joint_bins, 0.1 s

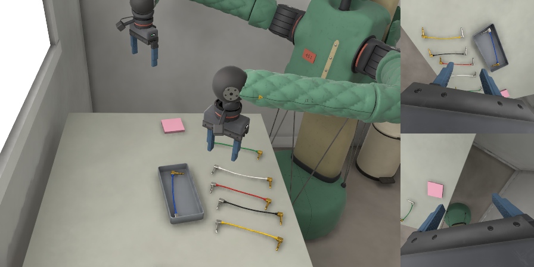R joints 111 58 -97 102 -77 98 -136, 760 -369 222, 0 0 -100, 0 -100 0, 110. L joints 109 33 -99 77 105 -95 60, 915 194 228, -1 0 -100, 29 -96 -1, 62. Torso joints 493. Camera 1549 729 930, -56 -55 -62, -73 68 6

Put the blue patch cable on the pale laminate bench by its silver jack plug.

128 128 128 128 128 128 128 255 125 121 126 117 127 131 142 57 127
